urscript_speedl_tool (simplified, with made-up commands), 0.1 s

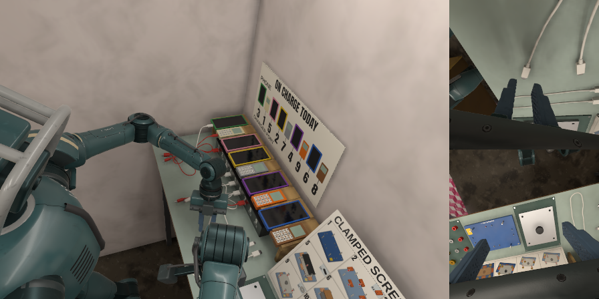R 33 598 223, 0 100 0, -33 0 94, 110. L 12 814 524, -3 94 -34, 99 0 -10, 24. Base. Camera 866, 6 67 74, 100 -9 0

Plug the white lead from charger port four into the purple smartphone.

right: speedl(in_tool([0.000, 0.000, 0.000, 0.00, 0.00, 0.00]), a=5)
right: rq_move(0)
left: speedl(in_tool([0.038, 0.000, 0.099, 0.09, -0.07, 0.07]), a=5)
left: rq_move(200)
set_base([0.000, 0.000, 0.00])
